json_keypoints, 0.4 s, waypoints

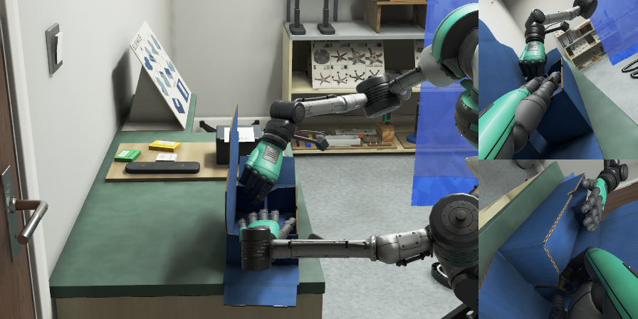R 548 -88 27, 43 -7 -90, 10 99 -3, 0, tips 15 36 106, 19 49 107, 6 46 59, -10 43 56, -22 42 51. L 513 128 1, -14 -47 -87, -1 88 -47, 31, tips 60 -103 74, 27 -143 97, 4 -153 102, -18 -145 98, -40 -123 85. Base. Camera 591 1396 682, -1 -94 -35, -100 1 -1
{"right": {"points": [495.9, -79.6, 135.2, 546.7, -98.2, 27.6, 548.8, -78.3, 27.0], "thumb": [15.3, 35.6, 106.4], "index": [19.5, 49.3, 107.4], "middle": [6.4, 45.7, 59.5], "ring": [-9.9, 42.9, 56.0], "little": [-22.0, 42.1, 50.8]}, "left": {"points": [529.8, 184.1, 106.3, 512.8, 150.4, -10.4, 513.5, 105.7, 13.3], "thumb": [60.0, -102.5, 73.7], "index": [26.7, -143.1, 97.0], "middle": [4.0, -153.0, 102.2], "ring": [-17.9, -144.6, 97.7], "little": [-40.2, -122.9, 85.2]}, "base": [0.0, 0.0, 0.000]}

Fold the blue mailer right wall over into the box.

{"right": {"points": [498.6, -84.4, 128.5, 546.7, -102.2, 19.6, 548.8, -82.3, 19.1], "thumb": [15.5, 34.0, 106.4], "index": [19.5, 50.3, 107.4], "middle": [6.4, 45.7, 60.9], "ring": [-10.1, 42.4, 55.8], "little": [-21.5, 41.7, 51.1]}, "left": {"points": [530.5, 183.6, 88.3, 513.3, 149.0, -27.9, 514.0, 105.7, -4.7], "thumb": [51.0, -104.3, 76.8], "index": [26.6, -142.7, 97.1], "middle": [4.0, -153.3, 101.5], "ring": [-17.5, -144.0, 98.3], "little": [-39.9, -122.1, 86.0]}, "base": [0.0, -0.1, -0.001]}
